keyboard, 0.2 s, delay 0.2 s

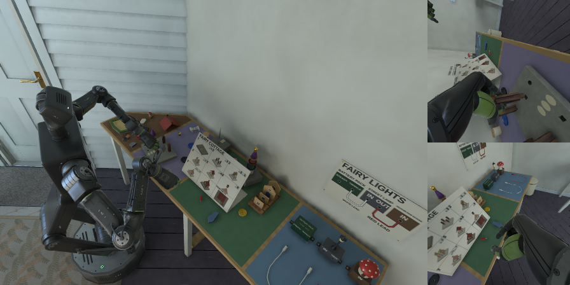R -114 980 738, 20 79 58, 80 21 -57, 8, tips 15 30 125, 16 63 125, 6 44 74, -10 40 66, -22 39 60. L -291 1191 1139, 52 77 36, -53 -5 85, 6, tips 16 -31 124, 16 -58 126, 6 -45 62, -10 -43 56, -22 -42 51. Base. Camera 2102, 5 70 71, 100 -7 0

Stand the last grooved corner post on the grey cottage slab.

R> x1 L> d3 f6 w3 k1 x6
